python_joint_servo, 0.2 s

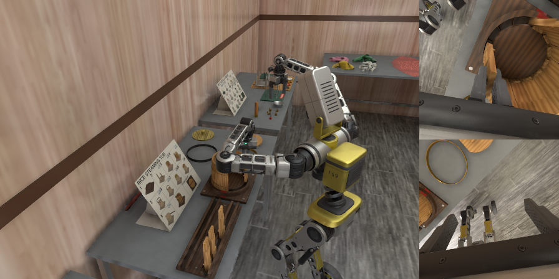R joints 135 23 -123 52 -51 106 -158, 516 -232 402, 0 0 -100, 0 -100 0, 110. L joints 91 46 -79 115 -84 100 22, 390 167 181, 0 0 -100, 73 68 0, 10. Torso joints 387. Base. Camera -597 1200 1117, 68 -54 -50, -64 -77 -4
right.servo_j([2.351, 0.396, -2.148, 0.900, -0.886, 1.851, -2.751])
right.gripper.move(0.110)
left.servo_j([1.591, 0.807, -1.382, 2.003, -1.474, 1.751, 0.380])
left.gripper.move(0.010)
torso.move(0.387)
base.move(0.000, 0.000, 0.000)

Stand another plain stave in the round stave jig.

left.servo_j([1.579, 0.810, -1.389, 2.007, -1.488, 1.740, 0.380])
left.gripper.move(0.000)
